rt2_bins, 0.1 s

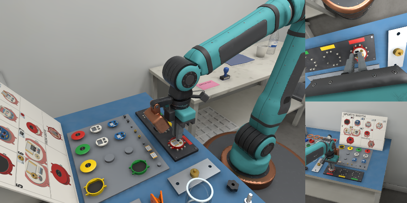R 489 59 850, 0 -1 -100, -20 98 -1, 11. Camera 707 527 1302, -23 -82 -53, -96 29 -3

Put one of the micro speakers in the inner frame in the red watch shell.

0 128 128 127 128 128 128 235
